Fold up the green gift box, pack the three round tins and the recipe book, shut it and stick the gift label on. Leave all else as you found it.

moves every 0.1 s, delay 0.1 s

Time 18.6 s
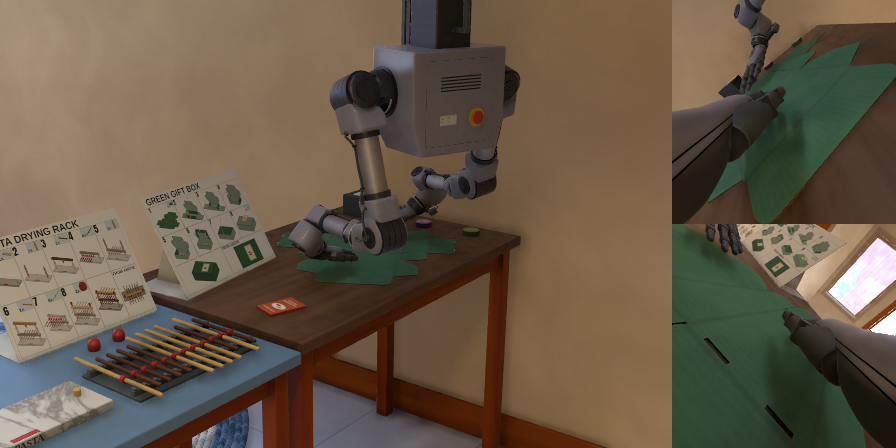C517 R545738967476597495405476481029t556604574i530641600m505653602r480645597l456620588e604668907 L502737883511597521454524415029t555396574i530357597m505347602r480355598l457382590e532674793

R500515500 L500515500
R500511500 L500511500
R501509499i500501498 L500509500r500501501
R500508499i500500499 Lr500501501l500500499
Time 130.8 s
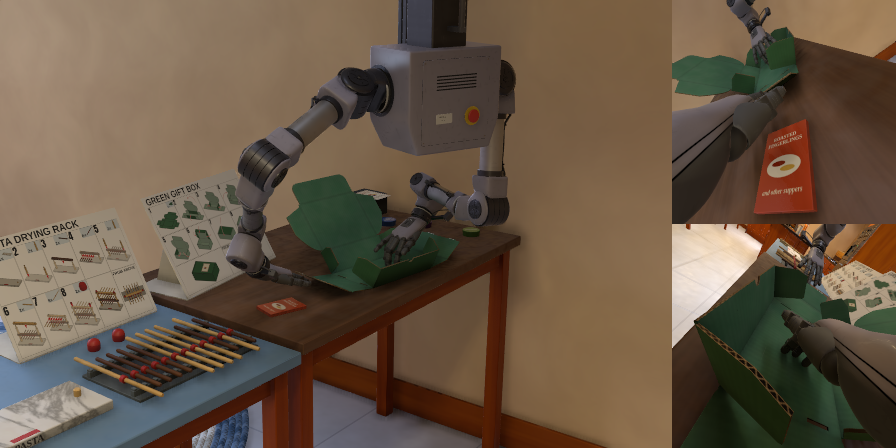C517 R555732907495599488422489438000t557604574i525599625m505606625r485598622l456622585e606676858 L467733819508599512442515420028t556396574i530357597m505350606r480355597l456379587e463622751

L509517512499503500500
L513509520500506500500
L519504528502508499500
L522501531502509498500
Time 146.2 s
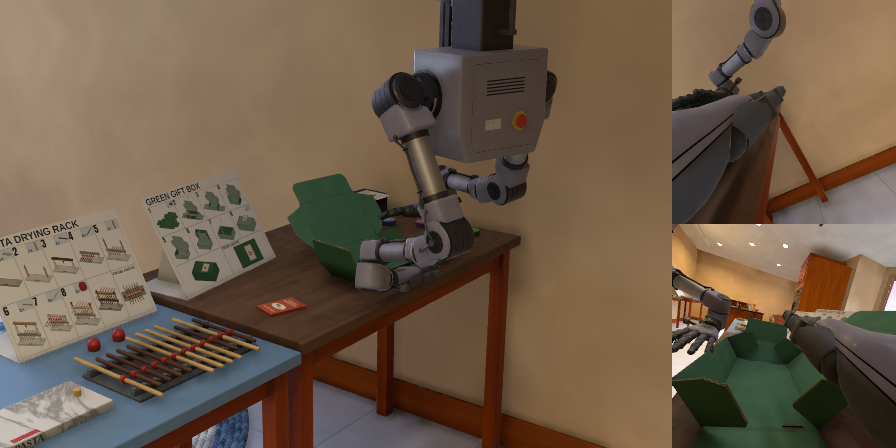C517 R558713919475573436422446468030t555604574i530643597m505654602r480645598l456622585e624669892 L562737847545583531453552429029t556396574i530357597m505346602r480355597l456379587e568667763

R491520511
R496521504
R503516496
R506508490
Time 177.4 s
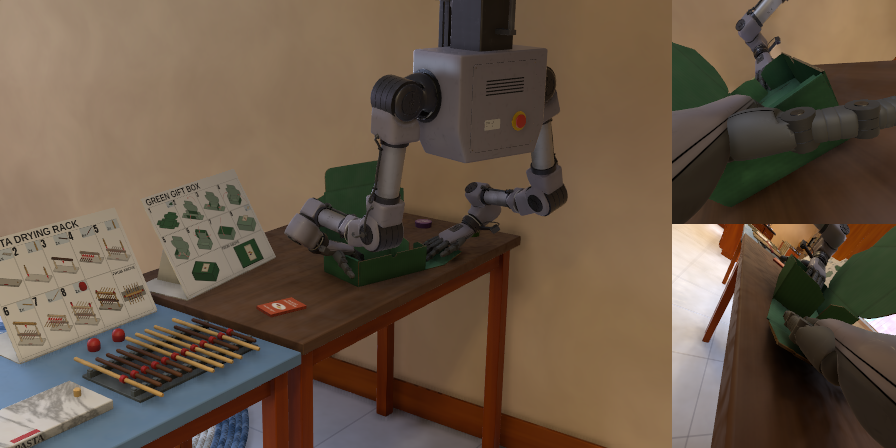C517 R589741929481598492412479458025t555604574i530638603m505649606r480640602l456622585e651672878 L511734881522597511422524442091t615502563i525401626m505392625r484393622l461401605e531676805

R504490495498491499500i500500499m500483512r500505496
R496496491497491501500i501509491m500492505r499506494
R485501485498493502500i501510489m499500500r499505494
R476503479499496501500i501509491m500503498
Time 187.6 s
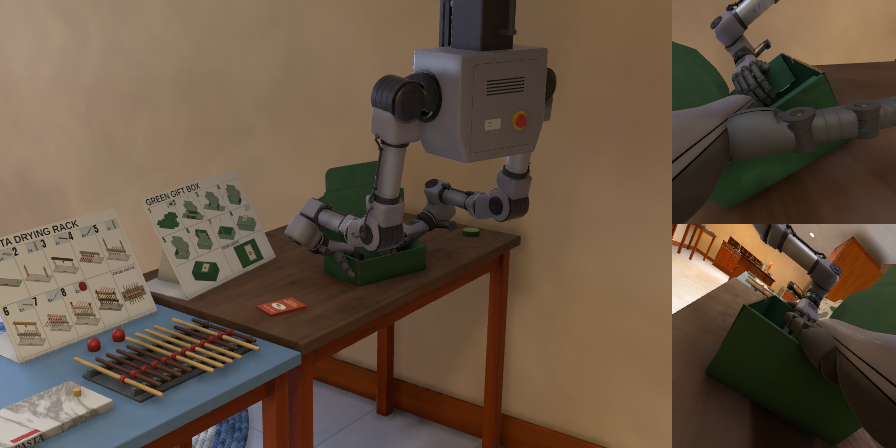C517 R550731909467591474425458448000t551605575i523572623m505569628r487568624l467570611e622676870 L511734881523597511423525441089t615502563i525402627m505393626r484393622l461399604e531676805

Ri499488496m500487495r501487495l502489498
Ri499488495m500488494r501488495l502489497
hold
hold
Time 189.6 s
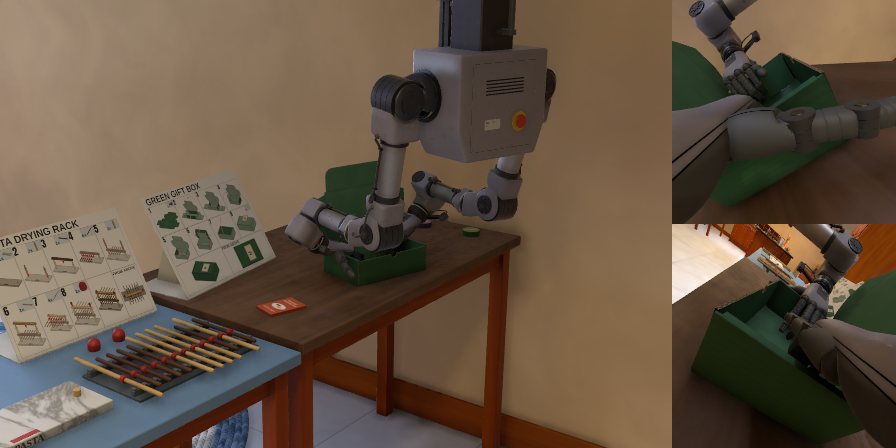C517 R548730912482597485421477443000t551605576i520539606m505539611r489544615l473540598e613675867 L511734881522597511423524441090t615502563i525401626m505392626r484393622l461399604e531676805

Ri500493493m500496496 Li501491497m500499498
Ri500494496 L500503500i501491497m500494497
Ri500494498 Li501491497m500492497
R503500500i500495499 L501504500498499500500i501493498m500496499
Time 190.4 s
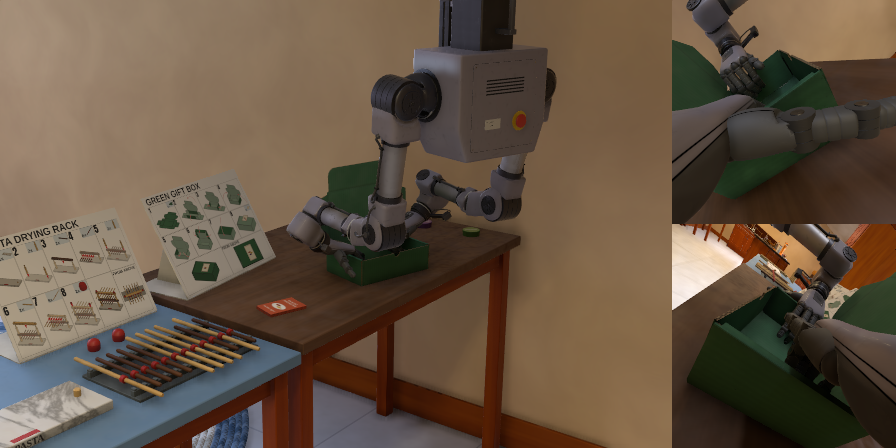C517 R549727912477596483423471443000t551605576i520533605m505534606r489544615l473539598e616675868 L511734881519598510422521441095t615502563i526393624m505390624r484393622l461399604e533676806

R511513493493500509500i500503499m500497496 Lm500508503
R506511496495500507500i500500497 Li500502501
R505510499i500497495 Li500503501m500508504
R506511500498501501500i500494494m500496497 L503514496i499506502
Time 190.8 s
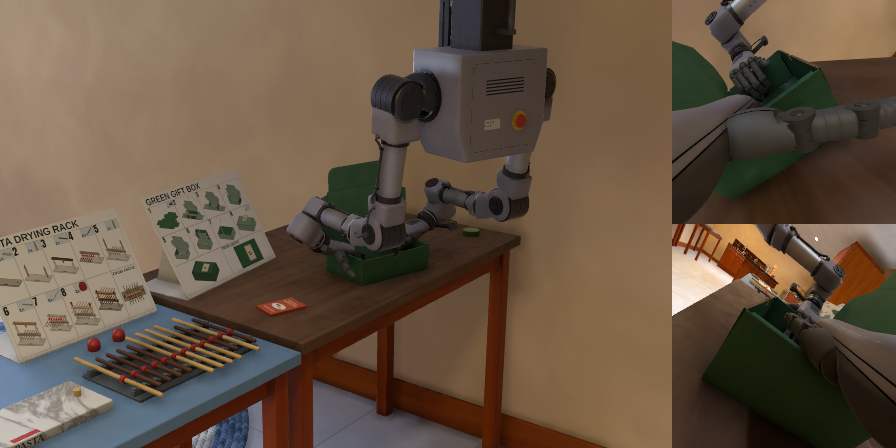C517 R551730909465590475428457446000t551605575i520536604m505535606r489544615l473539598e622676871 L511734881519598511422522441094t615502563i526394624m505391624r484393622l461399604e533676805

R506512499i500493495m500495497
R506512499499500501500i499494498 Li500501500m500510503
R507512499i499494499 Li500498499m500511503
Li501495498m500512502
Ri499494497m500496496 Li501494498m500513502
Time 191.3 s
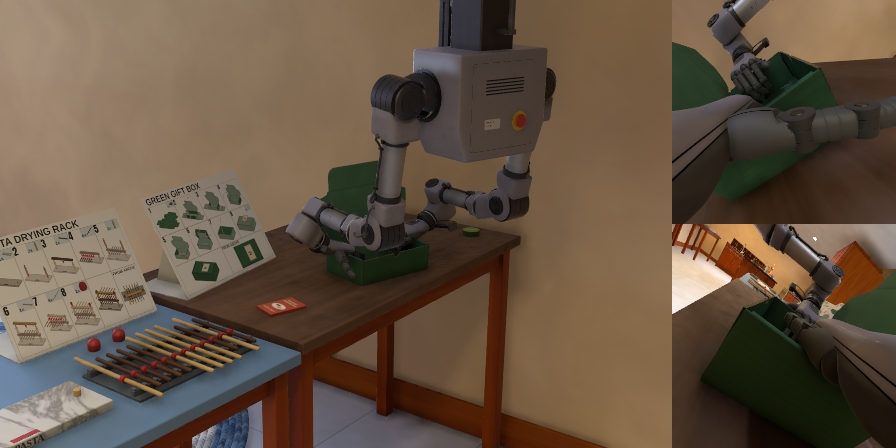C517 R550730909466591475427457446000t551605575i520535604m505535606r489544615l473539598e622676871 L511734882520597512422523441092t615502563i526398625m505392625r484393622l461399604e532676805

Lm500514502
hold
Li500501500m500503501
R507511500 Lm500504501
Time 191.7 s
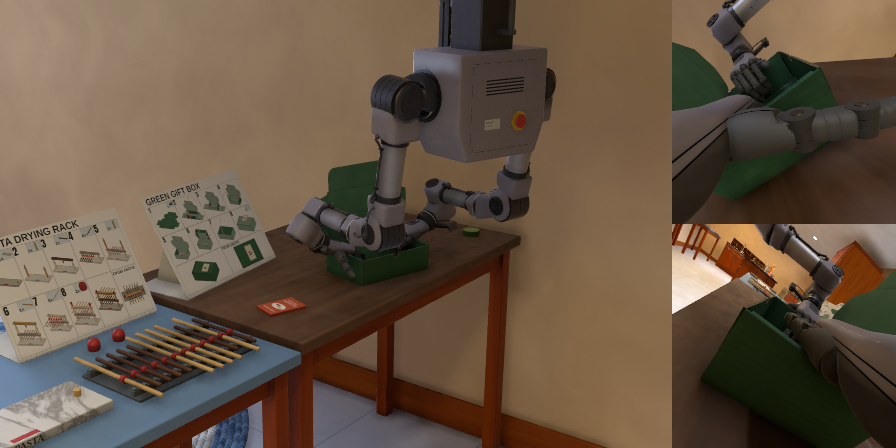C517 R550730909466591475427458446000t551605575i520534605m505535606r489544615l473539598e622676871 L511734882520597512422523442095t615502563i526392624m505392625r484393622l461399604e532676805

R508507502499499500500 Lm500506502
R509503504 Li500502501m500509503
R510498506500499499500i500499496 Li499506502
R509495508502499497500i500499497
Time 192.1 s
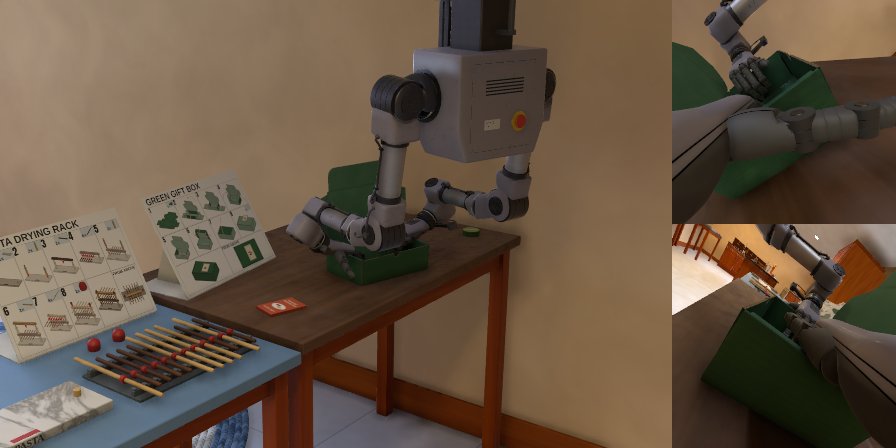C517 R551730910467591475427458446000t551605575i520535606m505536607r489544615l473539598e622676871 L511734881519598511422522442095t615502563i526394624m505390624r484393622l461399604e533676805

R504492511506499492500 Lm500510503
R499491512509499489500i500493493 Li499506502m500510503
R499494509507500492500i499492491 Lm500511503
R502498505503500496500i499492491
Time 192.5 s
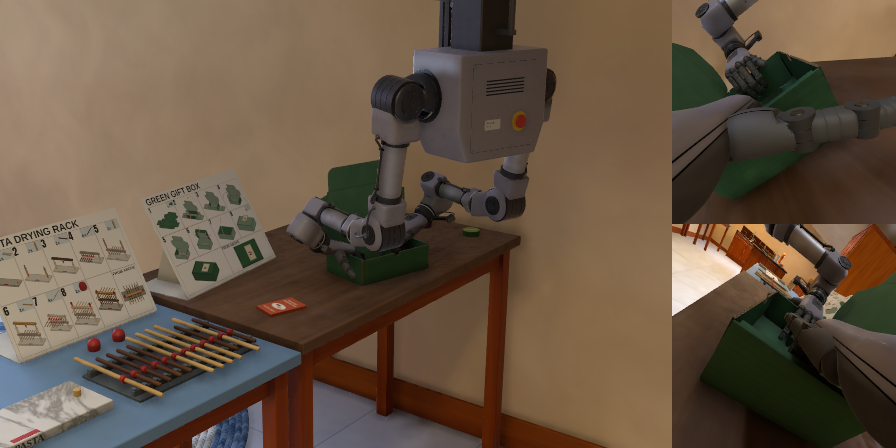C517 R551728913476595481424470442000t551605576i520537606m505537609r489544615l473539598e618676870 L511734882519597512423522441093t615502563i526397625m505391625r484393622l461399604e533676805

Ri500492491 Li500503501m500513502
Li500499500m500513502
R502500500i500492491 L502500500500500500500
hold
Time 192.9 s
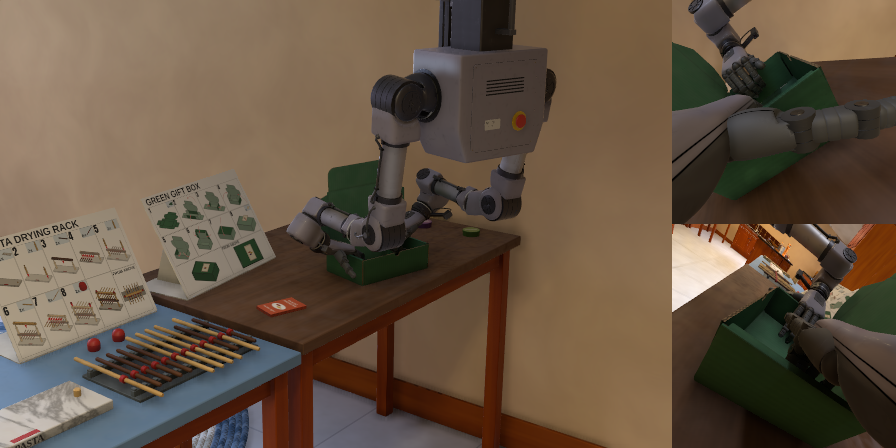C517 R550727913479596484423473441000t551605576i520536604m505536607r489544615l473539598e617675870 L511734882520597512423523441093t615502563i526397625m505391625r484393622l461399604e533676805

R503500500i500493491m500496495 Li500497499m500499500
Ri500496496 Lm500491499
Ri500498500m500498498 Lm500487497
Ri500501504 Lm500493498
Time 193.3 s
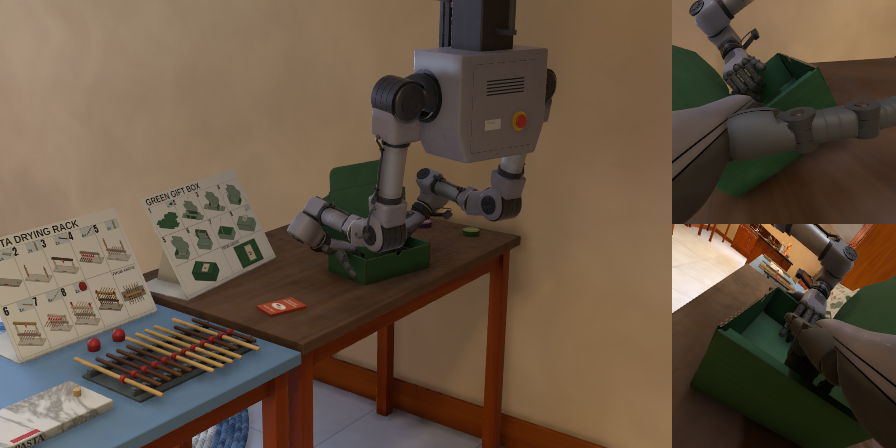C517 R551727913479596484423474441000t551605576i520531599m505531602r489544615l473539598e616675869 L512733882519597513423523441091t615502563i526395625m505395626r484393622l461399604e533676805

R502501501i500504506 L501504499m500501500
R503501502i500507507 L501509497496500499500m500505501
R504501504i500504503 L501515494494500498500m500505501
R504501504i500500499m500498498 L501516493494500498500
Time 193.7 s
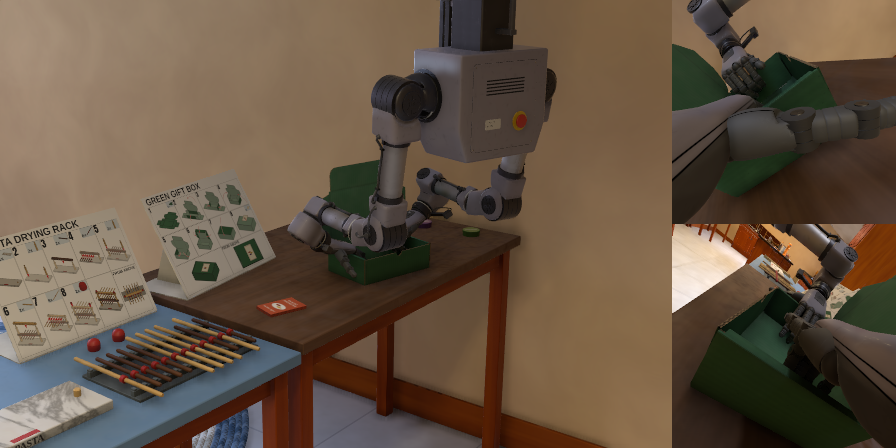C517 R551727913479597484423474441000t551605576i520534605m505532602r489544615l473539598e616675869 L512734882519598511423522440094t615502563i526394624m505391625r484393622l461399604e533676806

Ri500498497 Lm500503501
Ri500498497 Lm500505502
Lm500508503
Ri500499499 Lm500510503
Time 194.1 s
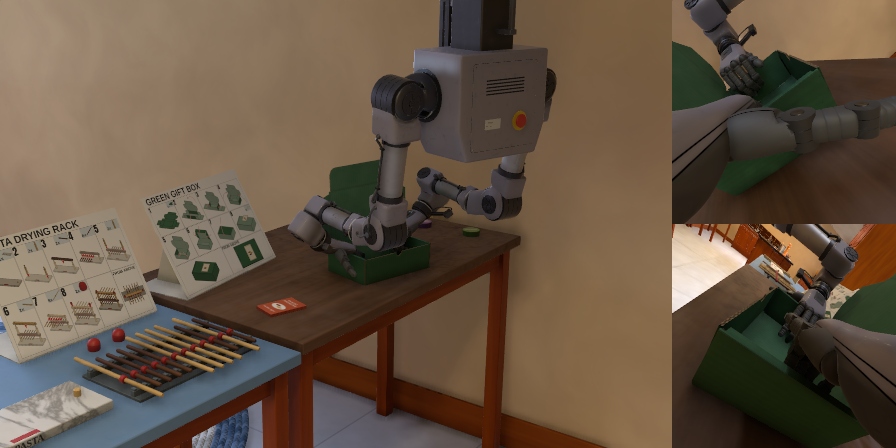C517 R551727914479597484424474441000t551605576i520534603m505534604r489544615l473539598e617675870 L512734882518598510423520440094t615502563i526394624m505391625r484393622l461399604e533676806

Lm500511503
Rt514493501 Lm500512502
Rt523484505 Lm500513502
Rt526481505 Lm500514502
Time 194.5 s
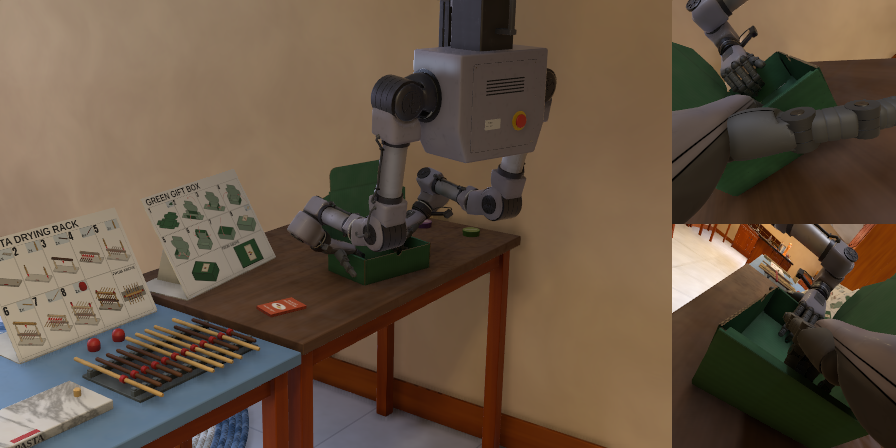C517 R551727914479597484424474441000t557602576i520534603m505534604r489544615l473539598e617675870 L512734882519598511423522440094t615502563i526394624m505392625r484393622l461399604e533676806

Rt524477506
Rt521473506
Rt518471506
Rt514468506i500499500
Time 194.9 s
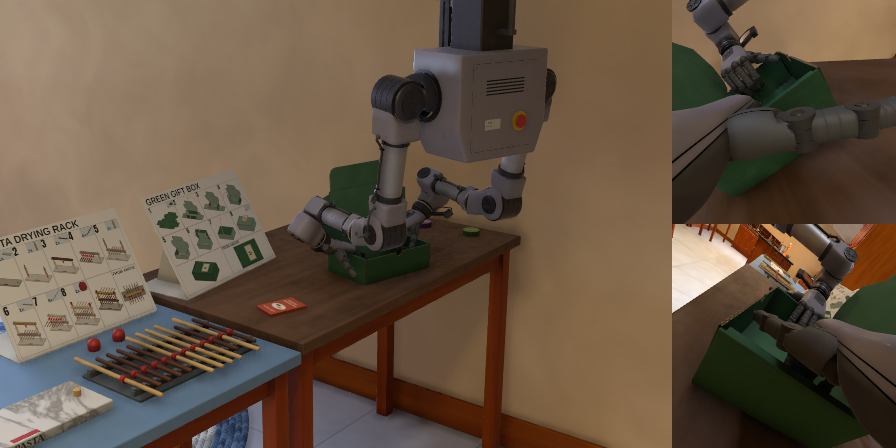C517 R551727914479597484424474441000t587574584i520534603m505534604r489544615l473539598e617675870 L512734882519598511423522440093t615502563i526394624m505392625r484393622l461399604e533676806

Rt511465505
Rt509464505
Rt506464505i500499499
Rt504463505i500500499m500496495
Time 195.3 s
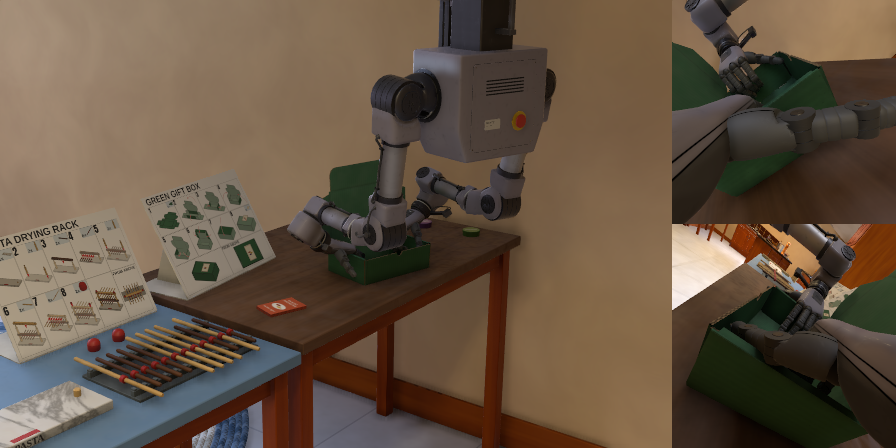C517 R550726914480597484423474442000t594550591i520533603m505532603r489544615l473539598e616675870 L512734882519598511423522441094t615502563i526394624m505392625r484393622l461399604e533676806

Rt502463504m500496494
Rt500463503i500501500m500495493
Rt499462503
hold
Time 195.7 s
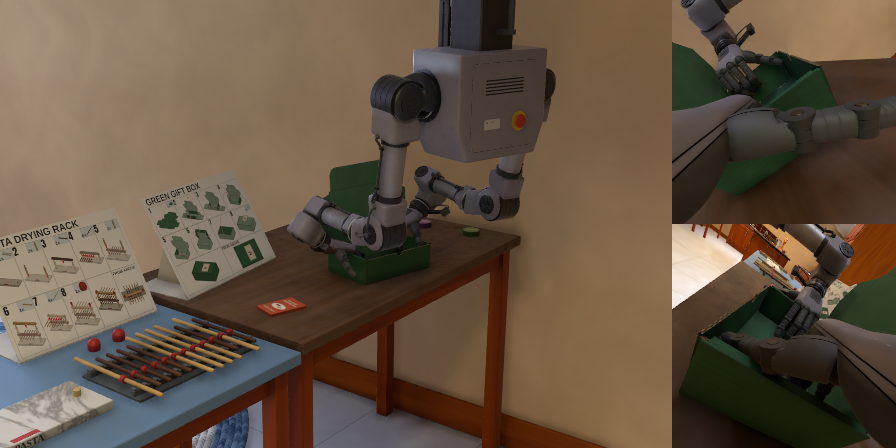C517 R549726914481597484421475444000t594536596i520533602m505530600r489544615l473539598e615675869 L512734882519598511422521441094t615502563i526394624m505392625r484393622l461399604e533676806

L502516493
hold
hold
hold
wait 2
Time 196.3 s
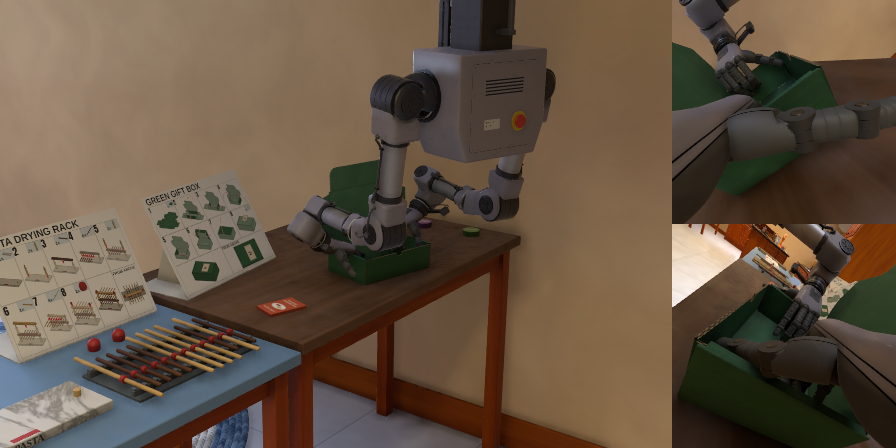C517 R549725914482597485420477445000t593531598i520533602m505529598r489544615l473539598e615675868 L512734882519598510422521441094t615502563i526394624m505392625r484393622l461399604e534676806

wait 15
Rt501486500
Rt494530492
hold
Rt495525492
Rt499513491
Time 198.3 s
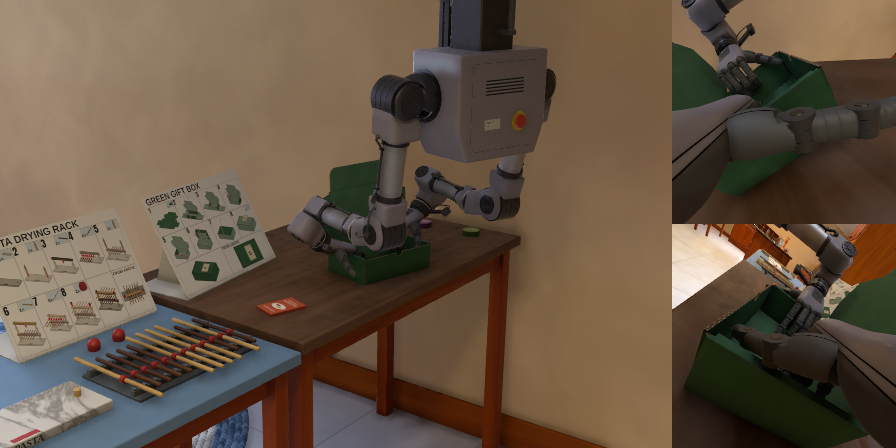C517 R550726914481597485422476442000t590556591i520533602m505532599r489544615l473539598e615675869 L512734882519598511423522441093t615502563i526394624m505393625r484393622l461399604e533676806

Rt502507491 Lm500514501
Rt503505492
Rt504504492
Rt504504491 Lm500513502
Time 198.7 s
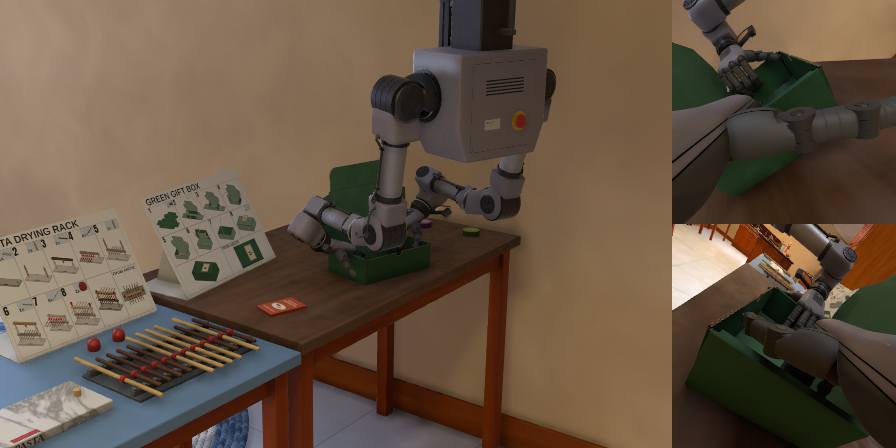C517 R550726914479597485424474441000t591565581i520533602m505532598r489544615l473539598e616675870 L512734882519598511423522441093t615502563i526394624m505393625r484393622l461399604e533676806

Rt503504491 Lm500512502
Rt503504491 Lm500511502
Rt502504491
Rt502500495 Lm500510503
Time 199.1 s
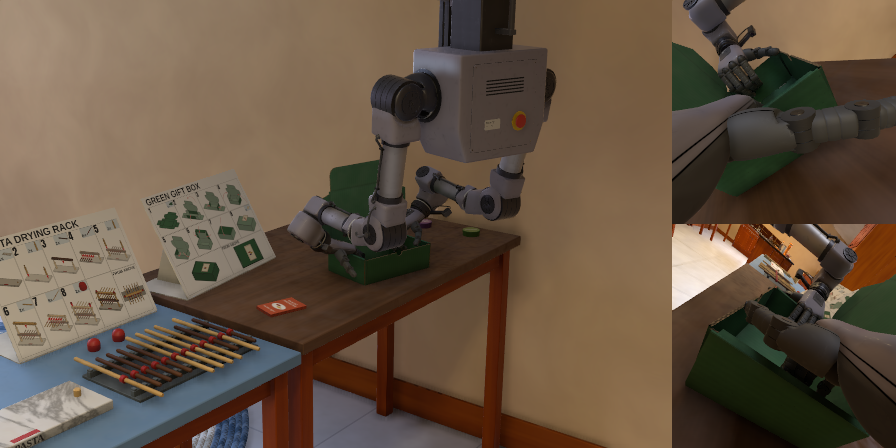C517 R550726914479597485424474441000t595570570i520533602m505532598r489544615l473539598e616675870 L512734882519598511423522441093t615502563i526394624m505393625r484393622l461399604e533676806

Rt510490491
Rt509488493 Lm500509503
Rt515480490 Lm500510503
Rt517472488
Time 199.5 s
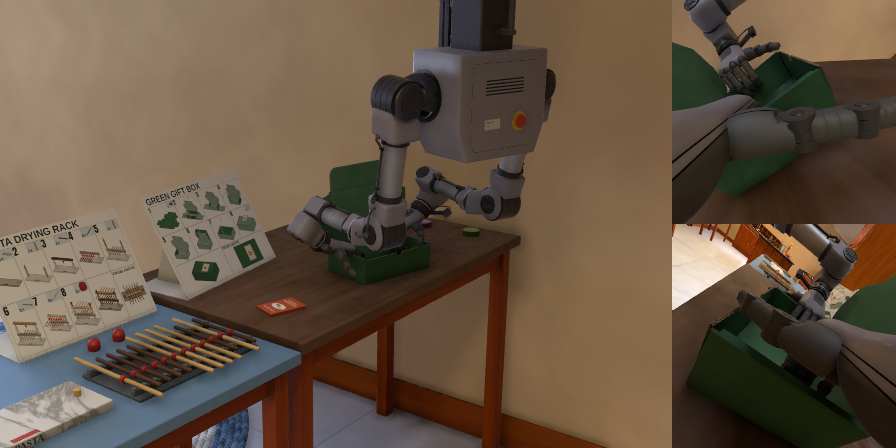C517 R550726914479597485424474441000t604562561i520533602m505532599r489544615l473539598e616675870 L512734882519598511423522441093t615502563i526394624m505393625r484393622l461399604e533676806

Rt515472487 Lm500511502
Rt511470486 Lm500512501
Rt505469484
Rt502474487
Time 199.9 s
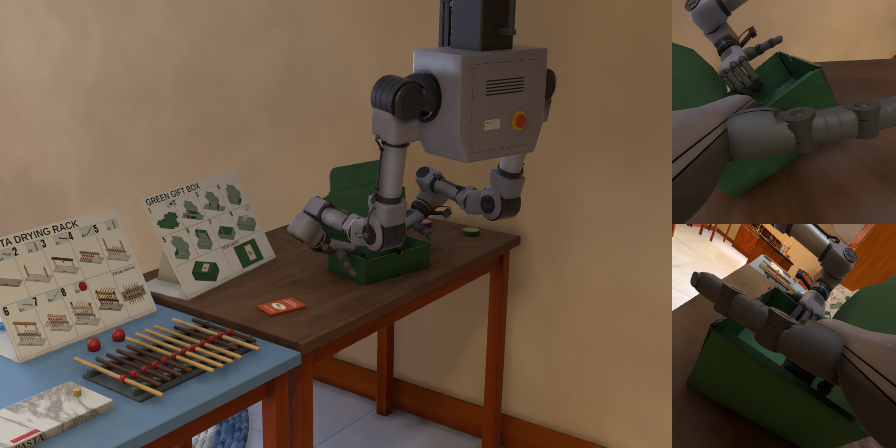C517 R550726914479597484424474441000t622529546i520533602m505532600r489544615l473539598e616675870 L512734882519598511423522441093t615502563i526394624m505393625r484393622l461399604e533676806

hold
Lm500512502
Rt500498499
hold
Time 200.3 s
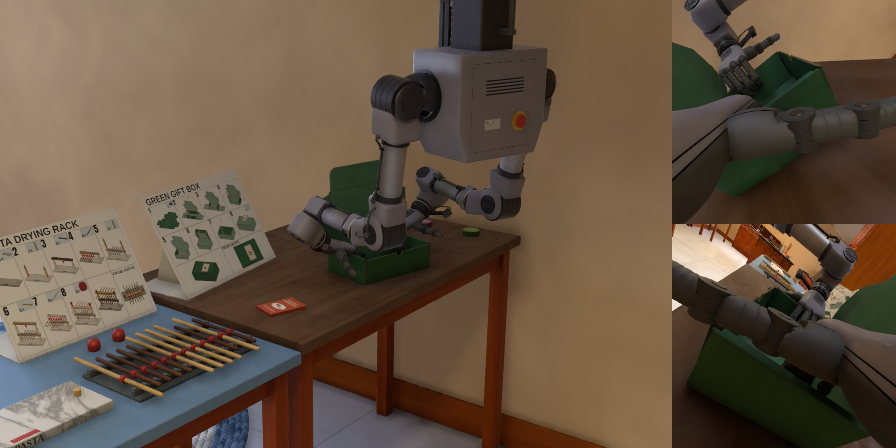C517 R550726914479597484424474441011t623507535i520533602m505532600r489544615l473539598e616675870 L512734882519598511423522441093t615502563i526394624m505393625r484393622l461399604e533676806

hold
hold
Lm500511502
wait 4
Lm500510503
hold
hold
hold
Lm500511502
hold
Lm500512501
R505504501
R501506500499499500500
R497508500499498500500 Lm500512501
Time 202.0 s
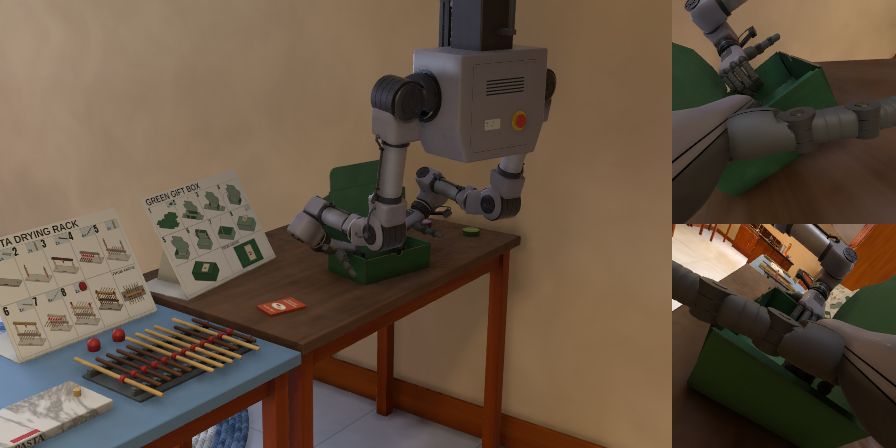C517 R550727914479597484424474441011t623507535i520533602m505532599r489544615l473539598e616675870 L512734882519598511423522441093t615502563i526394624m505393625r484393622l461399604e533676806

R497511499 Lm500512502
R500512499
R505509501500500500500 Lm500510503
R509504504
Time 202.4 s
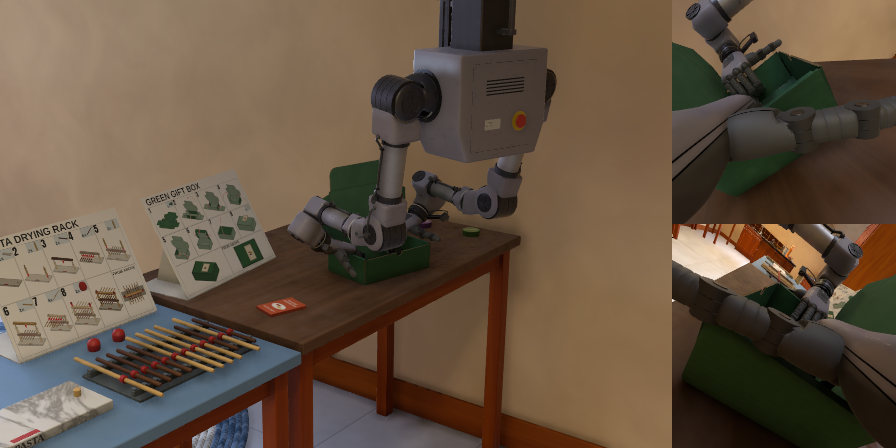C517 R548730914480596483425474439009t623507535i520533602m505529597r489544615l473539598e614675871 L512734882519598511423522440093t615502563i526394624m505393625r484393622l461399604e533676806

R512501507 Lm500510503
R513501508
R512502507 Lm500511502
Ri500499500 Lm500512502
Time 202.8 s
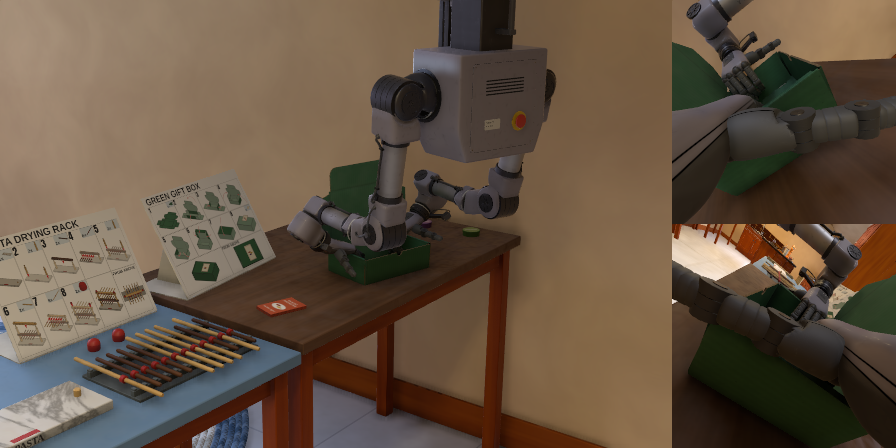C517 R550729915479596484425474439013t623507535i520535603m505535603r489544615l473539598e615675872 L512734882519598511423522440093t615502563i526394624m505392625r484393622l461399604e533676806

Ri500497498 Lm500513502
R509504504i500495497 Lm500513501
Ri500494495
Ri500493493 Lm500514501
Ri500492492 Lm500513502
Ri500492491
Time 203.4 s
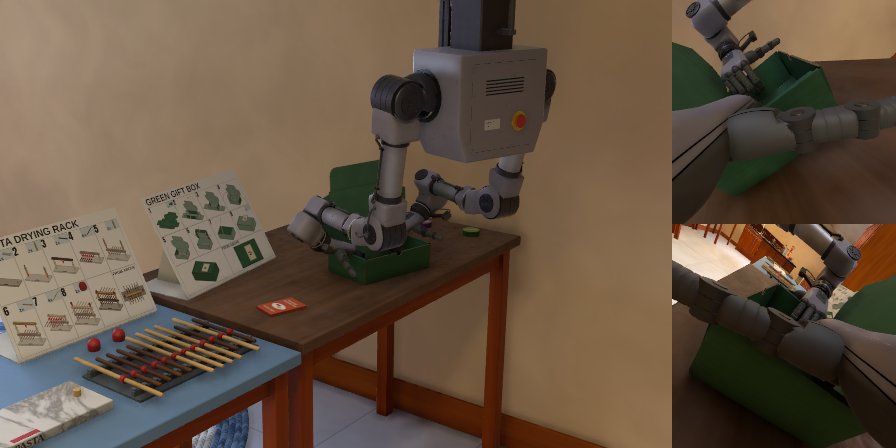C517 R550729915479596484425474439013t623507535i520535604m505536603r489544615l473539598e616675872 L512734882519598510422521440093t615502563i526394624m505393625r484393622l461399604e533676806

Lm500512502
hold
Ri500493491
R510504505
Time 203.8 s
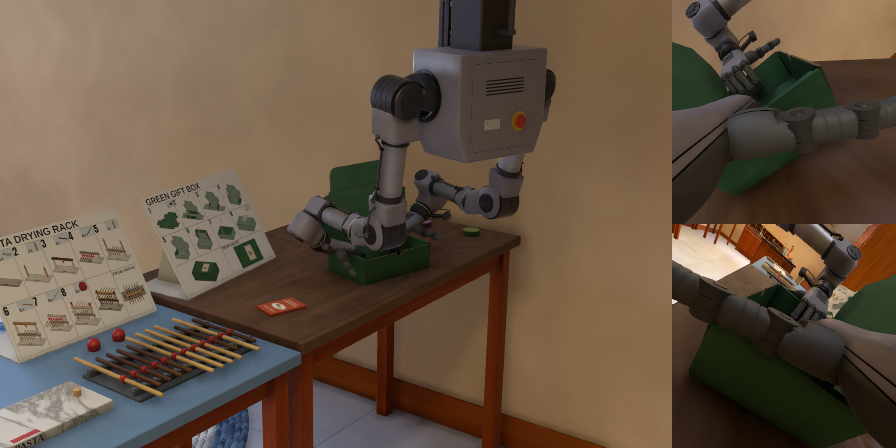C517 R550729915479596484425474439012t623507535i520534603m505535603r489544615l473539598e616675872 L512734882519598510422521440093t615502563i526394624m505392625r484393622l461399604e533676806

R510502505 Lm500512502
R511499505
R511496505 Lm500511502
R511494506
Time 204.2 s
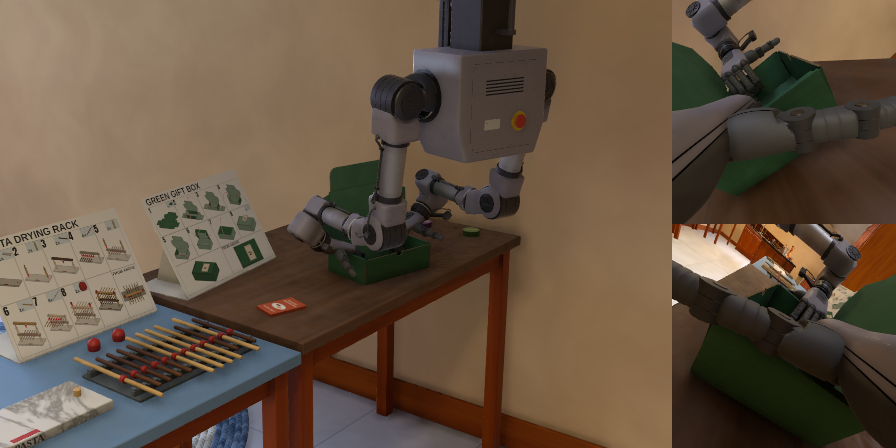C517 R551728916479596484425474439012t623507535i520534603m505534604r489544615l473539598e616675872 L512734882519598510422521441093t615502563i526394624m505392625r484393622l461399604e533676806

R510494505
R509496505 Lm500510503
R508497504
hold
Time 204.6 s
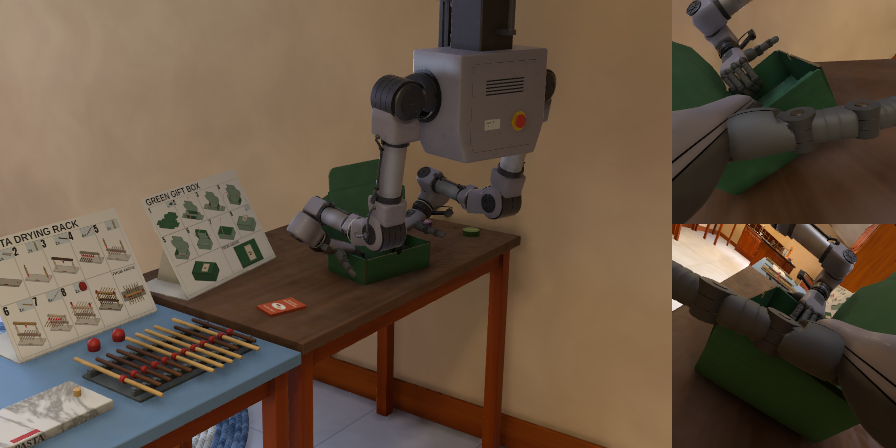C517 R552727916479596483425473439012t623507535i520534603m505534604r489544615l473539598e617675873 L511734882519598511423522441094t615502563i526394624m505392625r484393622l461399604e533676806

hold
Lm500511503
R507499503 Lm500512502
R509502500498500502500
R512507496495501506500 Lm500513502
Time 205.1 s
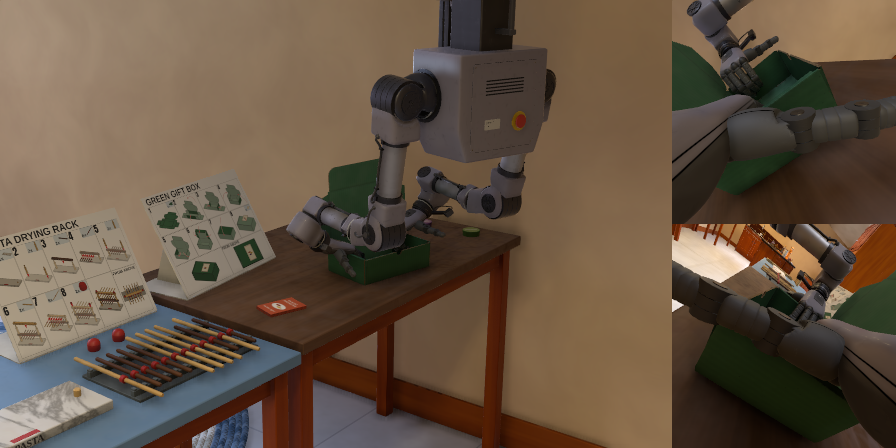C517 R552727916479596483425473439012t623507535i520534602m505534604r489544615l473539598e617675873 L511734882520597511423522441094t615502563i526394624m505392625r484393622l461399604e533676806

R513510495493501508500i500493493
R511511495493501508500 Lm500512502
R510512497495500506500i500495496
R510513498496500504500i500496499 Lm500511502
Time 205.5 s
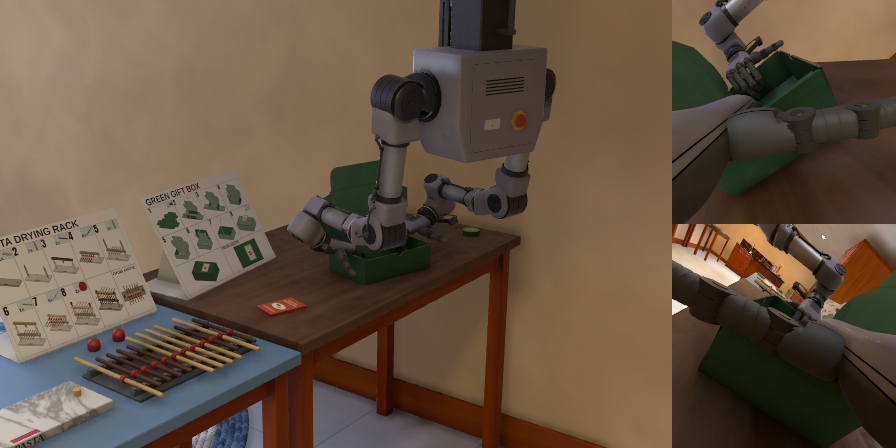C517 R553729914469592475429460443009t623507535i520532600m505531601r489544615l473539598e622675875 L512734882519598510422521441093t615502563i526394624m505393625r484393622l461399604e533676806

R508512500i500498501
R507511501499501501500i500500502
R507509501i500501502 Lm500510503
Ri500503501
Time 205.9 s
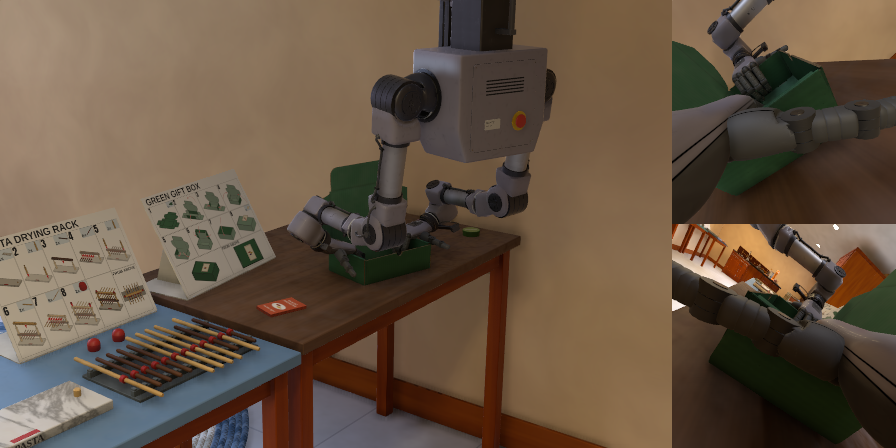C517 R553733913466590473430456443010t623507535i520532603m505532601r489545614l473539598e623674877 L512734882519598510422522441093t615502563i526394624m505393625r484393622l461399604e533676806

Ri500503500 Lm500509503
Ri500503500
R506506500i500500499 Lm500510502
hold
Ri500498499 Lm500511502
hold
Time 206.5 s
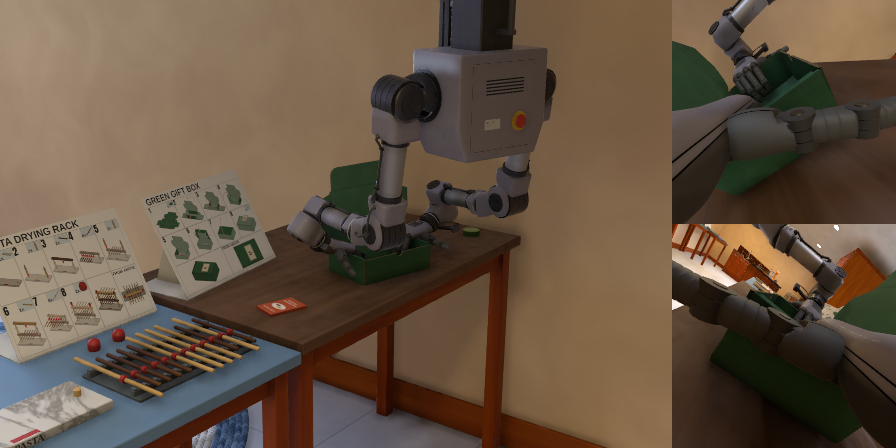C517 R553733913465590474430456443011t623507535i520535603m505532601r489545614l473539598e623675877 L512734882520598510422522441093t615502563i526394624m505393625r484393622l461399604e533676806

hold
R502502497 L501512493m500511501
R498497494 L501506493
R496489493 L501498493
R496482494 L500489494
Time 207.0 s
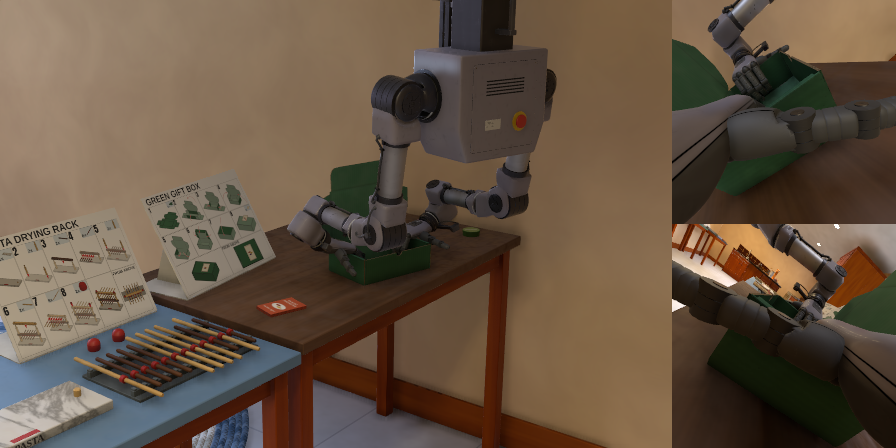C517 R553732912466590473430457443009t623507535i520534603m505529599r489544614l473539598e622675876 L512733882520598509423521440092t615502563i526394624m505396625r484393622l461399604e533676806

R499474498 L498478495m500505501
R500480501 L497479499m500494500
R501491501 L498489500m500491499
Lm500492499
